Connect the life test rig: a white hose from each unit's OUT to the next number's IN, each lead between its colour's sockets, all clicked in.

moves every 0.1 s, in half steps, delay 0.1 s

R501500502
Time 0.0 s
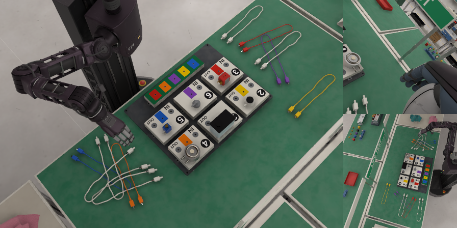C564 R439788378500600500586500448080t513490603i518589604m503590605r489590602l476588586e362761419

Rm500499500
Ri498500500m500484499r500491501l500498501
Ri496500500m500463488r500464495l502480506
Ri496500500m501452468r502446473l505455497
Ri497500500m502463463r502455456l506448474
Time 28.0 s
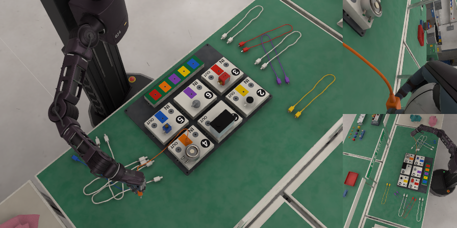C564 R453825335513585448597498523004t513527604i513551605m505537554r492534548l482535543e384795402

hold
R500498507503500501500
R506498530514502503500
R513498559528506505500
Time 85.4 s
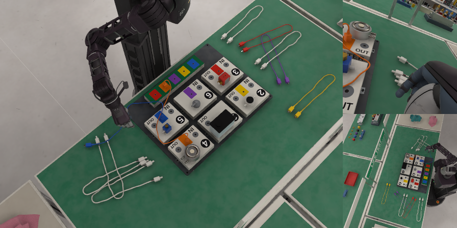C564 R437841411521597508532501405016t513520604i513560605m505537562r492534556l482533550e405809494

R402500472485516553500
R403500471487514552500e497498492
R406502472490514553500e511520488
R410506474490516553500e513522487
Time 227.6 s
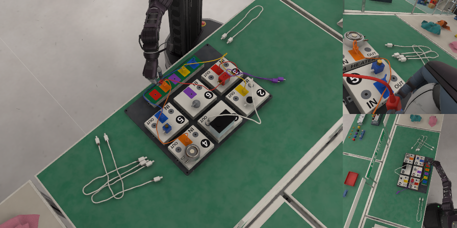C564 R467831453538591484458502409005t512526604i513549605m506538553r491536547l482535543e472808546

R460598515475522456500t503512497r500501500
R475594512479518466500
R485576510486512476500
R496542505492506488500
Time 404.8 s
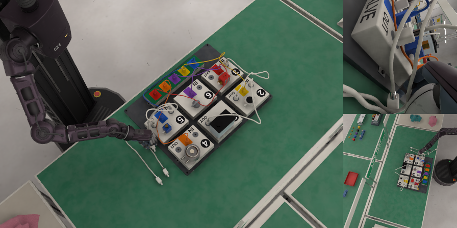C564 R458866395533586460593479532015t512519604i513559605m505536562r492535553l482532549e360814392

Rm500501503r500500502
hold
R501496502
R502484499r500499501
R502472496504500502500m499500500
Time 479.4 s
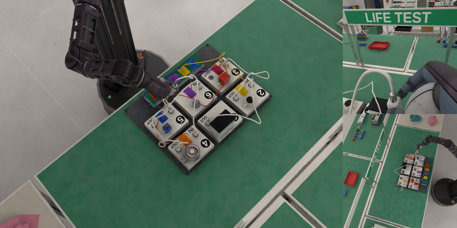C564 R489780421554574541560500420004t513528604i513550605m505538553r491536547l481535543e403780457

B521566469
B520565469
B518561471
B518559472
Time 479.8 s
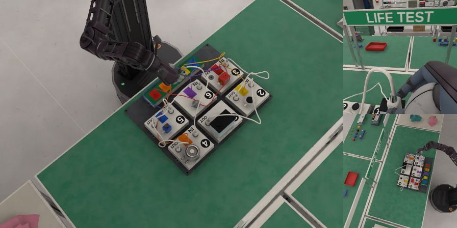C564 R498781433558574536552500415004t513528604i513550605m505538553r491536547l481535543e415780478

B517556474
B516552475
B514548477
B513544479
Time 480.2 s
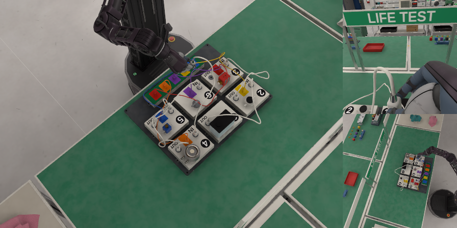C564 R505781442560574532546500411004t513528604i513550605m505538553r491536547l481535543e423780490

B512540482
B511536483
B509532485
B507527488
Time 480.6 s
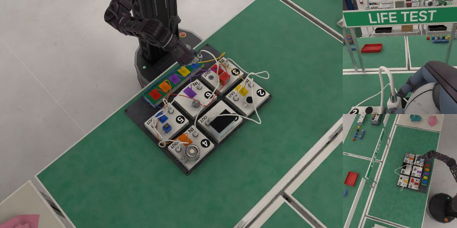C564 R511781449562573528541500409004t513528604i513550605m505538553r491536547l481535543e433780502

B506522490
B505516492
B504511494
B502506498
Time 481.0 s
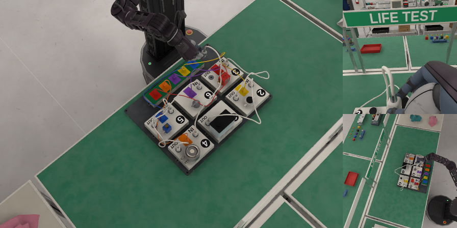C564 R515780453563574526538500408004t513528604i513550605m505538553r491536547l481535543e438780508

hold
hold
R501498504499500498500
hold
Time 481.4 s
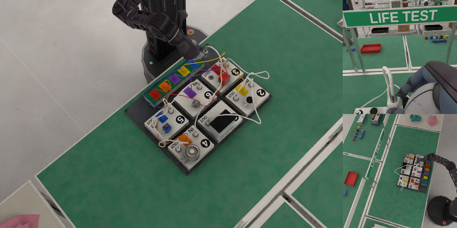C564 R515781453563573526538500407004t513528604i513550605m505538553r491536547l481535543e439780509

hold
hold
hold
hold
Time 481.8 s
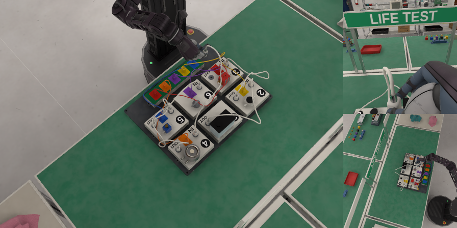C564 R516781454563573526538500407004t513528604i513550605m505538553r491536547l481535543e439780509

R512530528500512500500
R524564554500526500500
R530586569498534501500
R532600573498538501500
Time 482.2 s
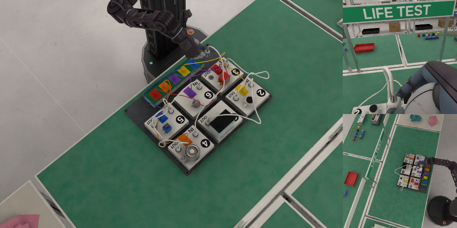C564 R519790460566573517526500403004t513528604i513550605m505538553r491536547l481535543e433782512

R531612568500540500500
R528614556501542497500
R522620543499546498500
R516620530499548498500
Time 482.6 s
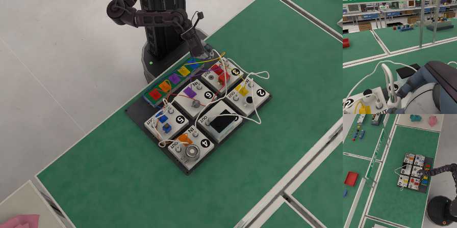C564 R524814473568573497496499400004t513528604i513550605m505538553r491536547l481535543e430791516

R508622519500540500500
R504620509498530501500
R501600502498516501500
R501578502e510530522
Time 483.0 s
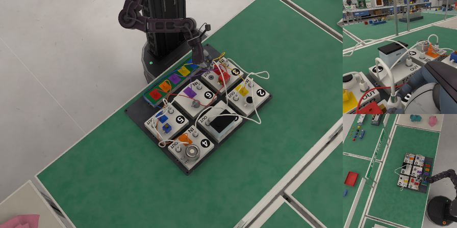C564 R526839476565573480471499404004t513528604i513550605m505538553r491536547l481535543e438811524

R500556500e505516511
R500538500e504512509
R499520503e502506506
hold
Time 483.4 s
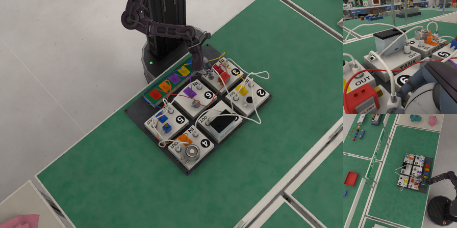C564 R526850475565573479470499405004t513528604i513550605m505538553r491536547l481535543e440816528

hold
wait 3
R502496499
hold
R500498500
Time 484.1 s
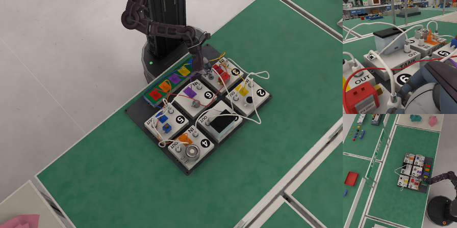C564 R526850475565573479470499405004t513528604i513550605m505538553r491536547l481535543e440816528

hold
hold
R501504502504502499500
R502510503509502499500
R502512503508500497500
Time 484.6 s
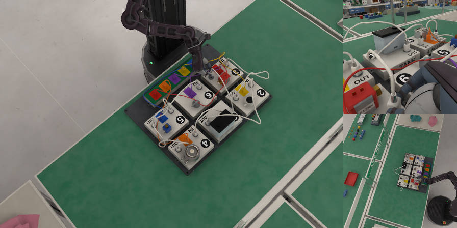C564 R526851475565573480469501405004t513528604i513550605m505538553r491536547l481535543e440816528

R501512502
R499512503
R501510502
R501508502
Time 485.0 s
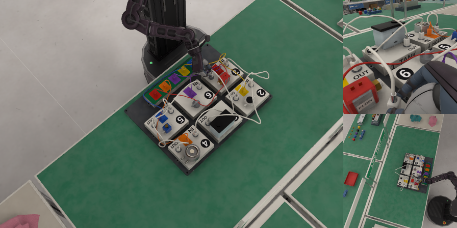C564 R526854475566573482470504405004t513528604i513550605m505538553r491536547l481535543e440817529

R502510503
R502510503501500502500
hold
hold
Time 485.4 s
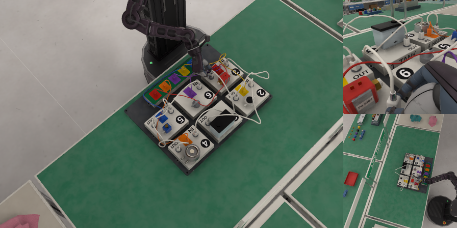C564 R526854475566573482470504405003t515528604i514550605m505538553r491536547l481535543e441817529

R501498502
R501490502500500500500
R501486502
R501484502
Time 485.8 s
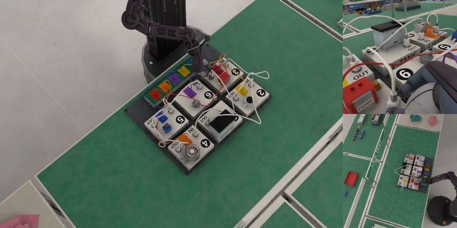C564 R526852475566573482470504405004t514528604i513550605m505538553r491536547l481535543e440817528

hold
hold
hold
R501500502492500503500
R502502503484500506500
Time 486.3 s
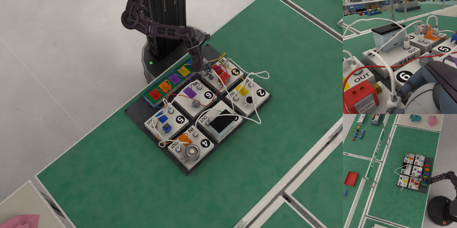C564 R526851475566573481470503405004t514528604i513550605m505538553r491536547l481535543e440817528

R502508503
R502512503495500503500
R501512502498500501500
R501510502
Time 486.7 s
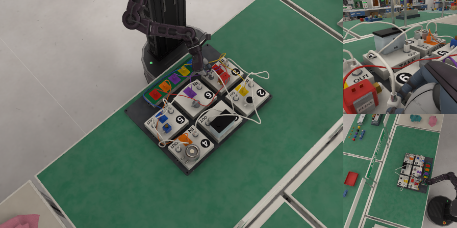C564 R526853475564573477470496405004t514528604i513550605m505538553r491536547l481535543e441818530

R501508502
R499508503
hold
R501506502
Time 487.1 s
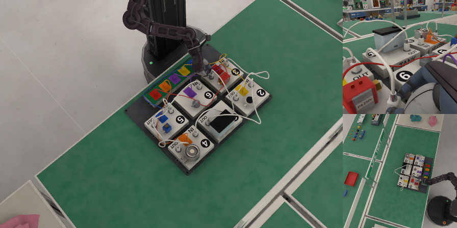C564 R526854475564573476470496405004t514528604i513550605m505538553r491536547l481535543e441819531

hold
hold
hold
hold
R502508503t500519493i503481492
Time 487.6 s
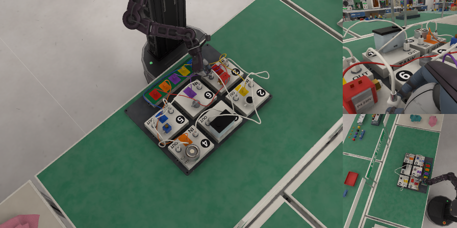C564 R526854475564573476470495405004t514528604i513550605m505538553r491536547l481535543e441819531

R503512505
R503516505t500518493
R502518503
R504518502e502500499
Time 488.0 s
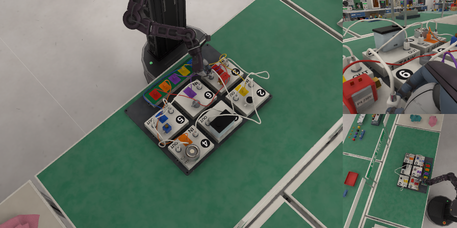C564 R526855476564573476470495405003t514528604i514551605m505538553r491536547l481535543e441819531

R504520502i502481493
R502520503
R502518503
hold
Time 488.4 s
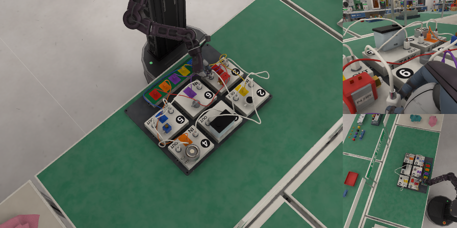C564 R526856476564573476470495405003t516529604i513552606m505538553r491536547l481535543e441819531

hold
R501506502t498516494i503481492
R501498502t498512496i502485494m500500501r500500501l500499501
Rt497502499i501495498m500499505r500499505l500499503
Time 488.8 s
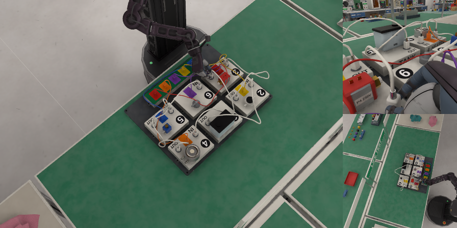C564 R526856476564573476470495405003t515529604i513552606m505538553r491536547l481535543e441819531

R501496502t497495501i500503500m500500506l501497505
R503480501t497494501i500504500m500499508r500498507l501498505
R503464498i500504500
R502472499i500502500l500500502
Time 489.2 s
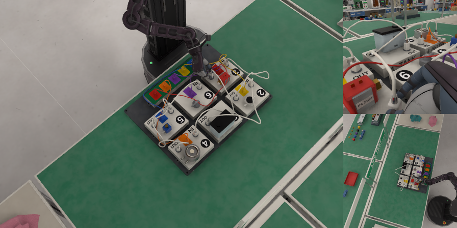C564 R526853476564573476470496405009t513524605i513555606m505537560r491534553l482533548e441818530

R501488502t500499500
Rl500500501
Ri500499500
hold
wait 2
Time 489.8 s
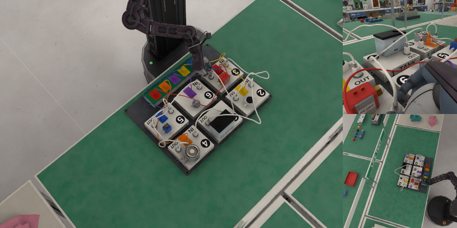C564 R526851475564573476470496405010t513523605i513556606m505536562r491533555l482533550e441817529

R503502501
hold
R501500502
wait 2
R499498503t500505500i500494500
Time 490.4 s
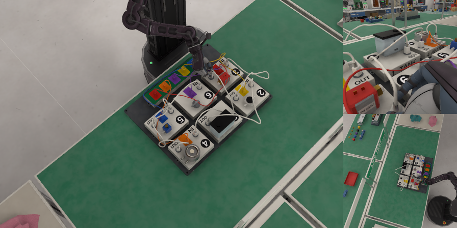C564 R526851475564573476470496405010t513523605i513555606m505536562r491533555l482533550e441817529

R499498506
Rt500505500i500494500
Rt500503500
Rt501512496i502487495m500500499
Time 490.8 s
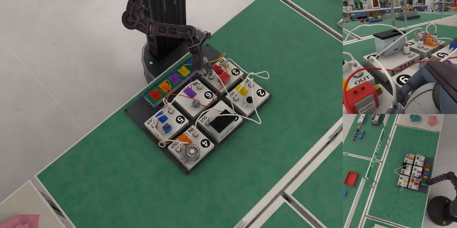C564 R526851476564573476470496405002t513528605i513550606m505536562r491533555l482533550e440817529

Rt503526489i505474487m500500497r500500498l501501498
Rt502518493i504481492
R499502503t501514495i503485494m500500497r500500497
R499506503m500500497l501500498
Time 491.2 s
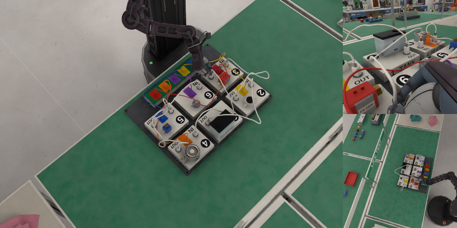C564 R526851476564573476470496405000t513531604i514547605m506537559r491533553l482534548e440817529

R501510502t501514495r500500498l500500498
R501516502m500500497r500500498
R501520502
R501526502m500500498r500500498l500500498
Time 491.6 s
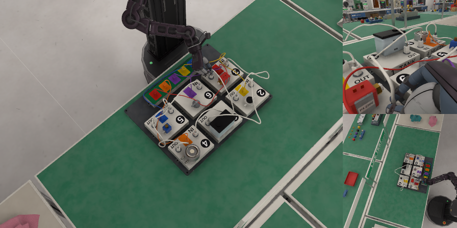C564 R525852476564573476470495405000t517531604i518547605m506537556r492533551l482534546e440818530

R502530499m500500498r500500498
R502530499
hold
R503520501t497512495m500501499r500501499l500501499
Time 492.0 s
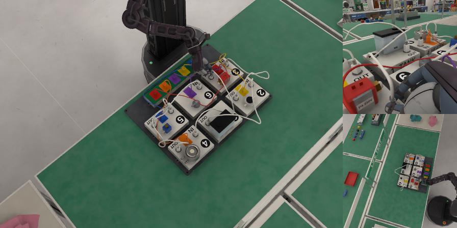C564 R525853476565572476470495405000t518532604i519548606m506537554r492533549l482534544e441819531

hold
R503518501
R503508501t496505498i497491496m500500502r500500501l501500501
R504500499t495491501i495506499m500499506r500498502l501499503
R503500501t495482501i497515500m500500507r500500504l500499505
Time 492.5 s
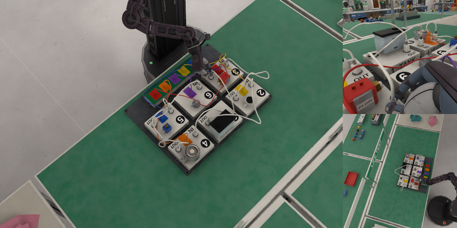C564 R526853476564573476470495405000t516531603i516548605m506537555r492534549l482534545e441819530

R501502502t496480501i498519500r500500504l500499505
Rt498484500i497517500m500500504
Rt499493500i498507500r500500502
R501494502t500498500i499501500r500500502l500500501e497492492
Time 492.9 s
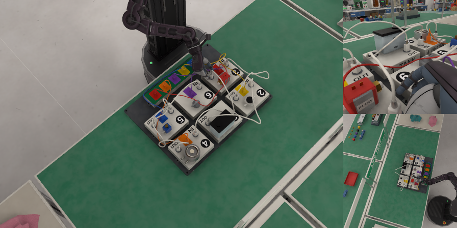C564 R526853476564573476470496405026t512513604i513567605m506537561r492533553l482533549e441819530

R500486500i500498500
R492474503
R481462508r500500501
R470446513
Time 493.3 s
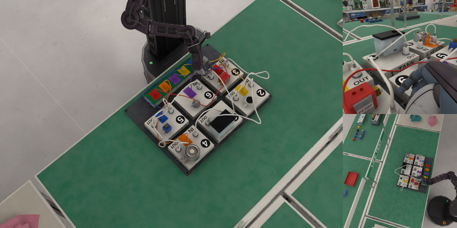C564 R524848476564573476470496405026t512512604i513566605m506537562r492533555l482533550e438815528

R465430516t500501500
R473408513e463444477
R483396511e474442472
R480402523e471440479
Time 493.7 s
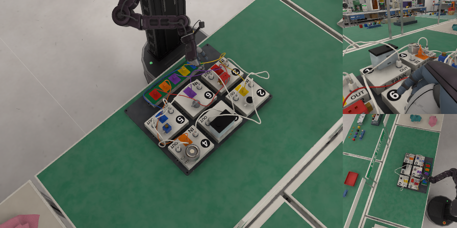C564 R518830479564573476470496405026t512513604i513566605m506537562r492533555l482533550e431805524

R466420540
R455454552
R455484552
R473498535
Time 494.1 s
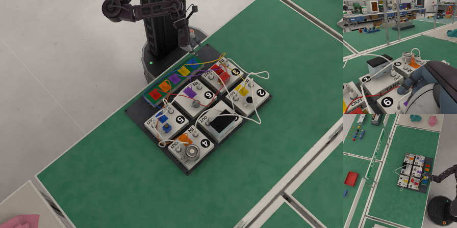C564 R509819488564573476470496405025t512513604i513566605m506537562r492533555l482533550e421793524

hold
hold
hold
hold
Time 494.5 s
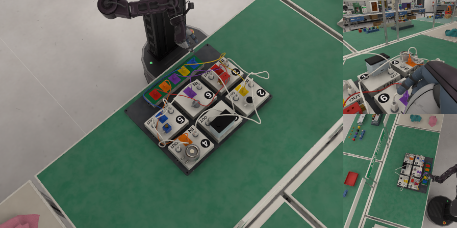C564 R508819489564573476470496405025t512513604i513566605m506537562r492533555l482533550e419791524

hold
R471508493502510499500t500505500i500495500
R442520481502520499500
R421540476503524501500i500495500e467404498
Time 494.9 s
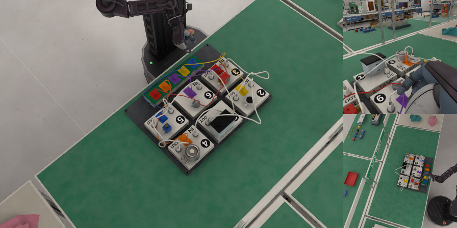C564 R501821487563573473463497407021t513516604i513562605m506537562r492533555l482533550e416785525

R413560474503524498500t500501500i500499500
R414574473503524498500t501513497i501487497m500500499r500501499l500500499
R424580477503522501500t500502500i500498500m500500501r500501500l501500500
R440580483503520501500t501516496i502484496m500500499r500500499l500500499
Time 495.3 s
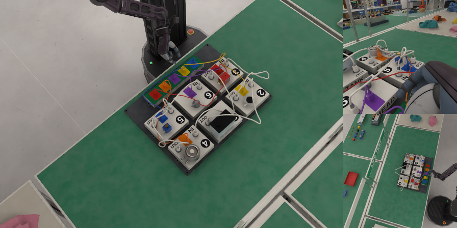C564 R485833481559573465450499414011t513523603i513555604m506537562r492534555l482533550e414770523

R463570491502514499500t499495501i499505501m500500501r500500501l500500501
R484542498500508500500
R498514501
Rt500496501
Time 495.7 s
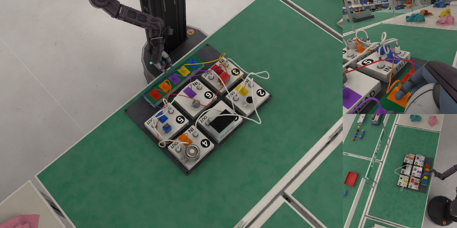C564 R478846479556573461443500418014t512521604i513558605m506537562r492534556l482533550e412780528

R503498501
R503498501t500503500i500497500
R505502497t502514497i502489498m500500499r500500499l500500499
R510506493t500503500i500497500m499500500r500499500
R510520493t501516496i502486496m500500499r500500499
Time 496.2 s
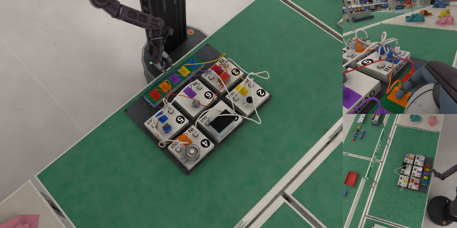C564 R479846479556573461442500418006t513526603i513553604m506537562r492534555l482533550e412782528

R507532496t500498501i500502501m500500501r499500500e498554526
R512528492t499495501i499504501r500501500l501500500e502556525
R518516490
R521506488t500495501
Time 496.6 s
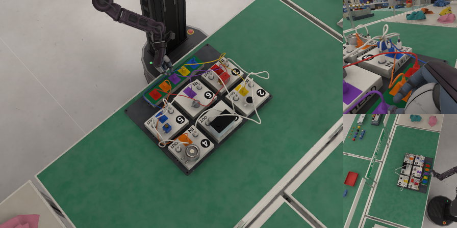C564 R481851477556573461442500418006t513526604i513553605m505537563r492534555l482533550e413793532

R518500490
R511498495m500500499
Rr500499500
hold
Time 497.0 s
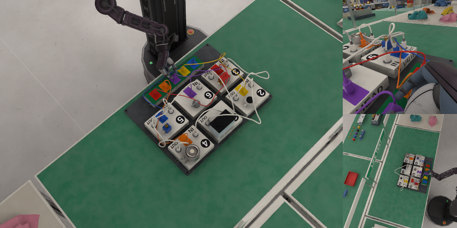C564 R484852475556573461442500418010t513523604i513555605m506537563r492534555l483533550e414796532

hold
R501500502t500505500i501496500
hold
hold
R501500502t500504500i500496500
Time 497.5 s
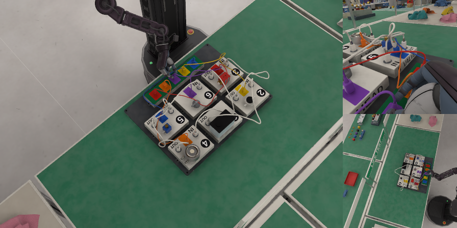C564 R484852475556573461442500418004t513527604i513552605m506537562r492533555l483533550e414796532

Rt500503500
Rt500505499i500496499
Rt502520492i503481492m500500498r500501498l500500499
Rt504532482i507469482m500500497r500500497l500500498
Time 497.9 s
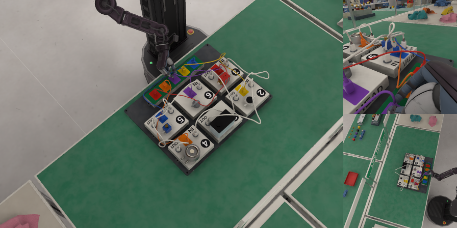C564 R483852475556573461442500418000t513531604i514548605m506537562r492533555l483533550e414796532

Rt505533480i506468479
R500498500i503470480m500500497r500500498l500500498
Rt505530482i505472482m500500497r500500498l500500498
Rt504524488i504478488r500500498
